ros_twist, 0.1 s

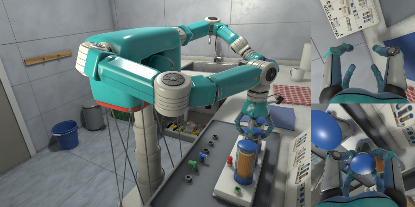R 516 -51 170, 1 1 -100, 5 -100 -1, 51, tips 0 -32 123, 32 0 123, 0 33 123, -33 0 123. L 502 336 263, 75 -33 -57, -66 -39 -64, 62, tips 0 37 123, 38 0 123, 0 -38 123, -38 0 123. Base. Camera 603 -714 566, -54 74 -40, 82 56 -7

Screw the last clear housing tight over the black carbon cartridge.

right_twist: {linear: {x: 0.005, y: 0.001, z: 0.000}, angular: {x: 0.00, y: 0.01, z: 0.06}}
right_gripper: {position: 0.038}
right_thumb: {thumb_x: 0.000, thumb_y: -0.060, thumb_z: 0.015}
right_index: {index_x: 0.091, index_y: 0.000, index_z: 0.025}
right_middle: {middle_x: 0.000, middle_y: 0.090, middle_z: 0.025}
right_ring: {ring_x: -0.090, ring_y: 0.000, ring_z: 0.025}
left_twist: {linear: {x: 0.000, y: 0.000, z: 0.000}, angular: {x: 0.00, y: 0.00, z: 0.00}}
left_gripper: {position: 0.062}
left_thumb: {thumb_x: 0.000, thumb_y: 0.000, thumb_z: 0.000}
left_index: {index_x: 0.000, index_y: 0.000, index_z: 0.000}
left_middle: {middle_x: 0.000, middle_y: 0.000, middle_z: 0.000}
left_ring: {ring_x: 0.000, ring_y: 0.000, ring_z: 0.000}
cmd_vel: {linear: {x: 0.000, y: 0.000}, angular: {z: 0.00}}
